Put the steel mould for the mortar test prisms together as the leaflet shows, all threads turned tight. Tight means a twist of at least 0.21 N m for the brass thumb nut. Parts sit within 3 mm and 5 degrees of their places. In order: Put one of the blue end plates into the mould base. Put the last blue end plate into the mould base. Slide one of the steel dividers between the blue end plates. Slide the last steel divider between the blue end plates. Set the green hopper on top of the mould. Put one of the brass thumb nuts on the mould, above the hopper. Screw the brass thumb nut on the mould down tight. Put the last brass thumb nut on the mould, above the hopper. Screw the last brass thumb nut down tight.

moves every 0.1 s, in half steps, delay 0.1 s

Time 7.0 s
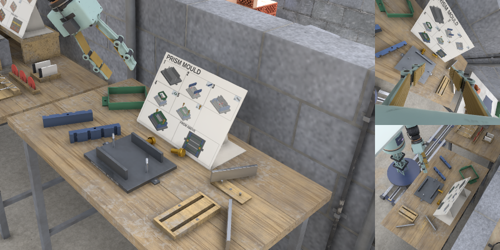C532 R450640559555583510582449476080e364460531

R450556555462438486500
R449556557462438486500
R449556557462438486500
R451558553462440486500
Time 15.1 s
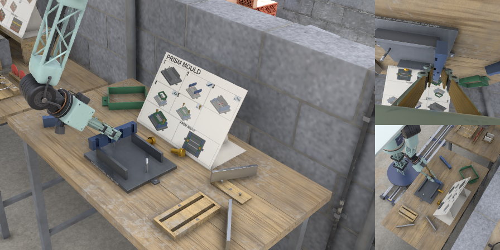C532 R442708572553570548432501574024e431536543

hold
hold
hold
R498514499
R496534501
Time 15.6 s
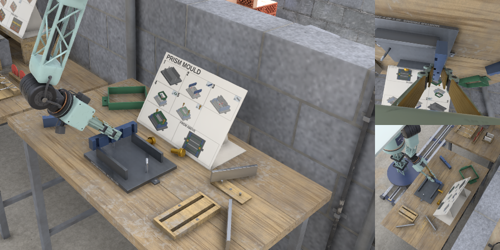C532 R442708572553570548432501574024e431536543

R498540501
R496528499
R496512499
hold
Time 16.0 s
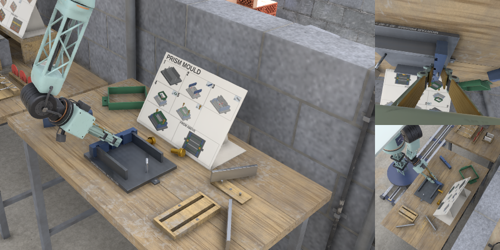C532 R442715572554569549432501573024e434546544

hold
R498502501498500499518
hold
hold
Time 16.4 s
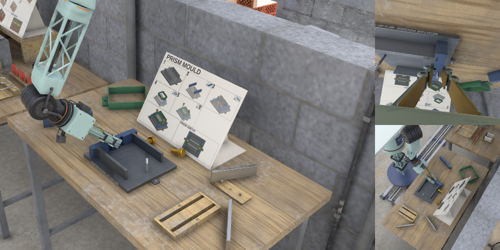C532 R442716572554569548432501574024e434546545

hold
hold
R500500500
hold
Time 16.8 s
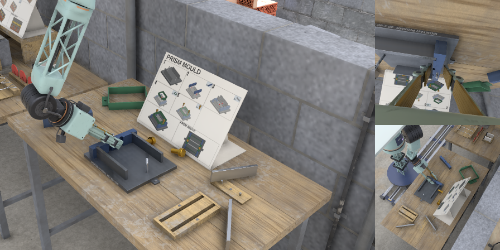C532 R442716572554569548432502574043e434546545

hold
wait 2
R500476500
R500450500
R498430501500502500500
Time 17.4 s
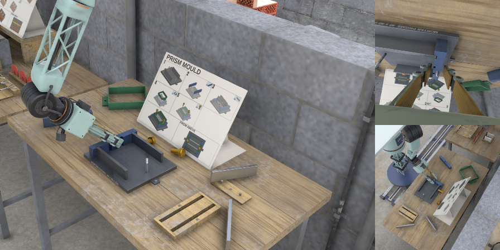C532 R442713572554569548432502574043e433545545

R494430509499506502507
R481438532499510502500
R466444555499516502500
R458458572500518500500
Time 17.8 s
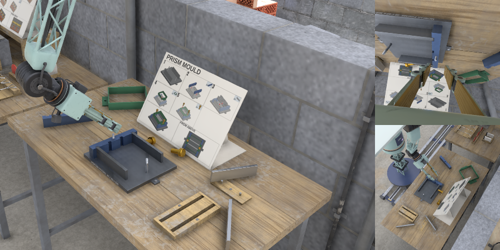C532 R439699576555570546436501577050e424528549

R453470576500516500500
R451480576500514500500
R447488575500514500500
R441494571501514498500
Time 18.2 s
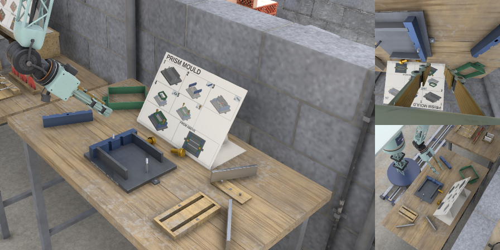C532 R429693592559570540445499583050e406520573

R439500566501516498500
R434508559501516498500
R430512554500514500500
R425520548500514500500
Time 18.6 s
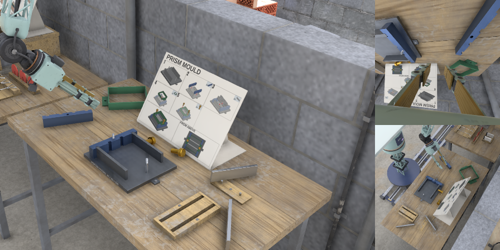C532 R416693605563570534454499589050e385520597

R420528543500516500500
R417536540499514498500
R415544537499512498500
R425548532499508498500
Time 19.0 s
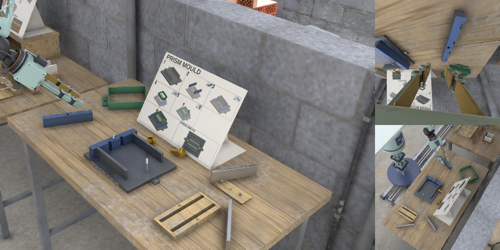C532 R399700614567569528463499593050e362527619

R451548520498502499500
R479538509498500501500
hold
R498504499
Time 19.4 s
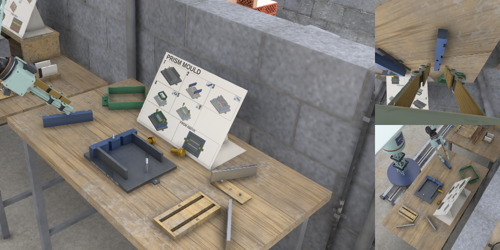C532 R390708618568569525465500594050e347538632

R501500498499498502500
hold
hold
hold
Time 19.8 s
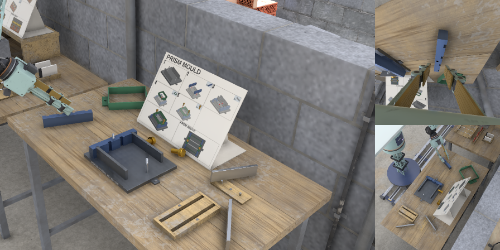C532 R390708617567569526465500594050e348538632

R500526500
R500550500
R501556502
R499542502
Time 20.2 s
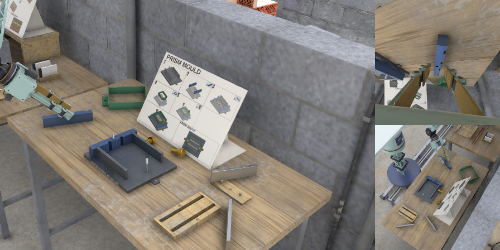C532 R390715617567570525465500594050e349544633

R498522499
hold
hold
R501500498499500502460
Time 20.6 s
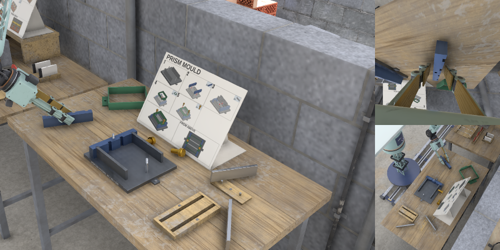C532 R390719618568569526465500594050e350551636

R502502501499500502460
R500500500500500500460
R500498500500500500460
R500500500500500500465
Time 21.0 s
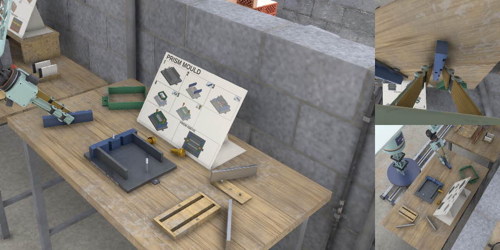C532 R390720617567570526465500593028e350551635

hold
hold
hold
R502474501500498500500
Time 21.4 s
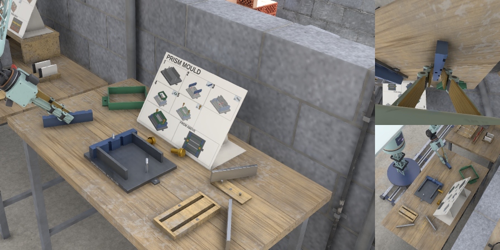C532 R390720617567570526465500593024e350551635

R507448496499496502500
R525422478500494506500
R542410458503490511500
R558426445503490511500
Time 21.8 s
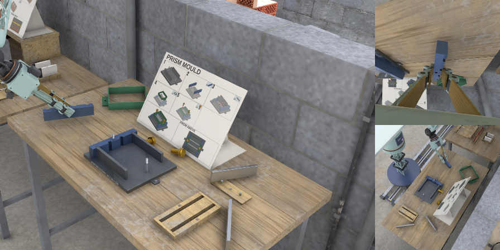C532 R393709615563572527461499592024e354540629

R566446439502494509500
R568464442503496505500
R568472440503496503500
R564472439503496503500
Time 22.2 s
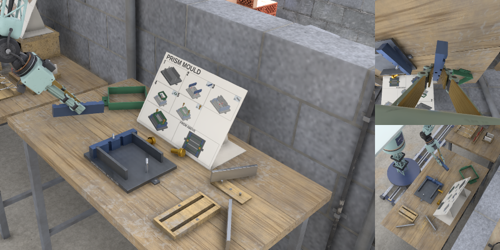C532 R407700603556577532456494590024e379523605

R567476437503496503500
R569480438501494502500
R569478436502492501500
R569478436504492499500
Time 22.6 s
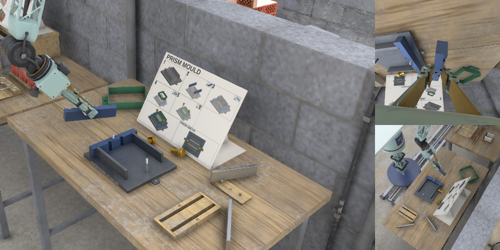C532 R421697590551578536452491587024e398517581

R568480433505492497500
R570482432503492495500
R573482430502490494500
R574482427502488492500
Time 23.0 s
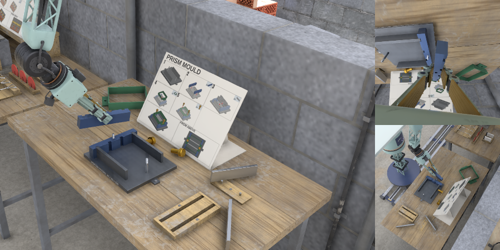C532 R436694577549577542446490583024e413514554

R577482423503486490500
R578484419501486490500
R579486416499484487500
R578488411498484485500
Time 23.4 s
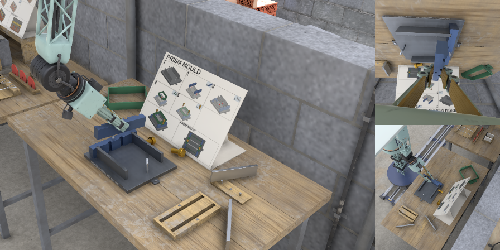C532 R452692561547574548435492576024e422512526

R580492412498488485500
R574500416497496487500
R565508426499506489500
R548518447498512491500
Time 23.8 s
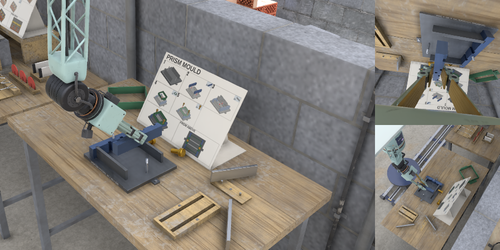C532 R469693543548571552429498570024e428514502

R524528473
R506524491
R498512499
hold
